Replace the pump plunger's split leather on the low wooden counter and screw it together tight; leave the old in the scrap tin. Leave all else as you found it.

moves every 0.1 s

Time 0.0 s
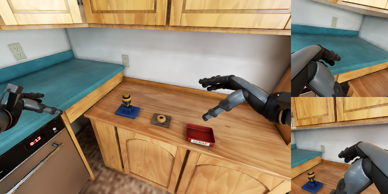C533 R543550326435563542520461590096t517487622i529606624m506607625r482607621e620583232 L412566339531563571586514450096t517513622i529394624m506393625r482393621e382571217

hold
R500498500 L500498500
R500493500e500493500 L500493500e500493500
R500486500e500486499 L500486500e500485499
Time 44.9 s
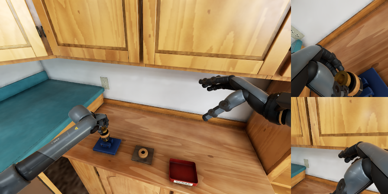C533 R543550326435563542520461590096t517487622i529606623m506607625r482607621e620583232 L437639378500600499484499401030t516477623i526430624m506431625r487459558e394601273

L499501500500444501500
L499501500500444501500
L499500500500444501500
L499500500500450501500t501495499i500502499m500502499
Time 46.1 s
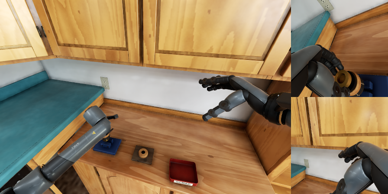C533 R543550326435563542520461590096t517487622i529606623m506607625r482607621e620583232 L436640377499600499532499405039t517481624i526426624m506427625r487458557e402607276

L501500500500556499500m500499500r500501505
L501499500501555499500r500501505
L501498500501554499500r500501505
L500499500500553499500
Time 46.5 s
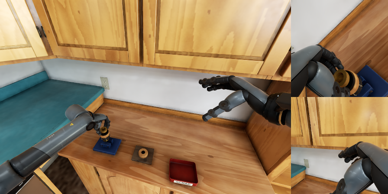C533 R543550326435563542520461590096t517487622i529606623m506607625r482607621e620583232 L437640377499600499452499412039t517482624i526426624m506426625r487459563e390593275

L500498502500553499500e501482526
L501498502500553499500t500495500i500504500m500505500r500500503
L501497501500554499500i500499500r500500502
L501497501500552499500t500495500i500499500m500505500
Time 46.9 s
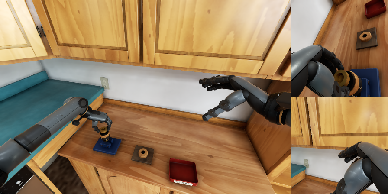C533 R543550326435563542520461590096t517487622i529606623m506607625r482607621e620583232 L437640377499600500407499463036t517479624i526427624m506428625r487460566e394588288

L502497500500543499500t500496500m500500499
L502497500500525499500t500498499i500502500m500501499
L501498500500499500500t500493499i500504500m500503499r500500498
L501499500500475500500t500489498i500505500m500505499r500500497
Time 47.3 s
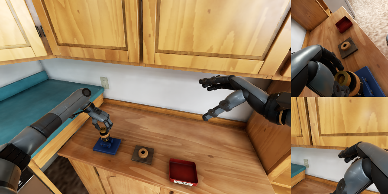C534 R543550326435564542520461590096t517487622i529606623m506607625r482607621e620583232 L437639377500600500400500508033t517478624i526427624m506430624r487460566e399587296

L501499499500459500500t500490498
L501500499500451500500t502490498i500503499m500504499r500500497
L500500499500449500500r500500497
L501500499501450499500
